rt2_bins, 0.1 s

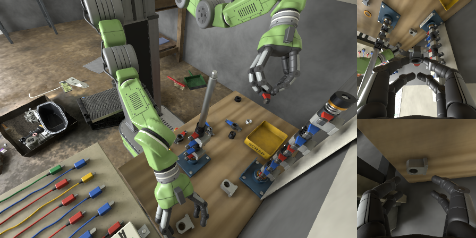R 674 -363 780, 65 -15 -74, 23 97 1, 64, tips 19 -40 147, 18 40 147, -18 40 146, -18 -40 147. L 616 -33 1031, 40 -53 -74, 80 60 0, 24, tips 19 20 147, 18 -20 146, -18 -9 142, -18 9 143. Base. Camera 694 -448 1285, -46 48 -75, 68 73 5

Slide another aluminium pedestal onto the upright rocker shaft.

0 128 128 128 128 128 128 126 128 128 128 128 128 128 128 128 128 128 128 128 123 112 142 128 127 112 237 128 126 128 128 128 128 128 128 128 128 128 128 128 128 128
